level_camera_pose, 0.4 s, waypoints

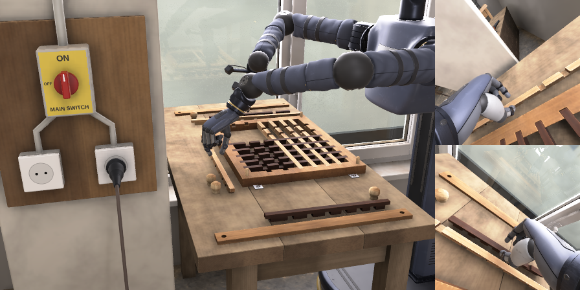R 101 541 1751, 0 100 0, -19 0 98, 10, tips 15 29 124, 15 65 126, 6 43 74, -10 40 66, -21 39 59. L -14 542 1319, 0 100 0, 98 0 21, 10, tips 15 -29 124, 15 -65 126, 7 -43 74, -10 -40 66, -21 -39 60. Base. Camera 587, -1 37 93, 100 2 0
R525635688500600500481500598010t500500500i500500500m500500500r500500500l500500500 L496636580500600500598500521010t500500500i500500500m500500500r500500500l500500500 B500500500

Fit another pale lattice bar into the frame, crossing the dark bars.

Ri500499500l500500499 L497638580500600500598500521010i500501500
